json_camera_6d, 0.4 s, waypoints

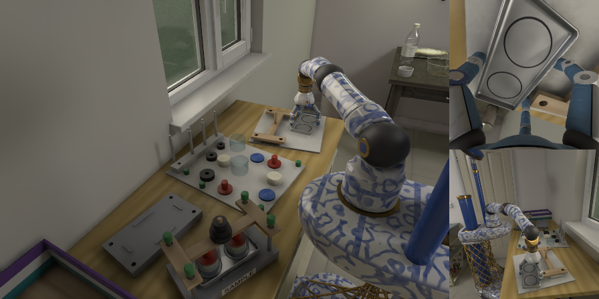R 373 -143 1409, 7 82 56, -87 -23 44, 111, tips 0 -74 146, 50 32 147, -47 32 147. Base. Camera 744, -5 -82 -58
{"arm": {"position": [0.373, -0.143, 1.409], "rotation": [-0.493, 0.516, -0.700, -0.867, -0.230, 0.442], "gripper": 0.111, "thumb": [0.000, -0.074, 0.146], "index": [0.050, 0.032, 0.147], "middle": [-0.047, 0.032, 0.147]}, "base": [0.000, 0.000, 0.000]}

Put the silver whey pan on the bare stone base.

{"arm": {"position": [0.354, -0.157, 1.369], "rotation": [-0.493, 0.517, -0.700, -0.867, -0.229, 0.442], "gripper": 0.096, "thumb": [0.000, -0.060, 0.148], "index": [0.042, 0.024, 0.148], "middle": [-0.038, 0.022, 0.146]}, "base": [0.001, 0.000, -0.001]}
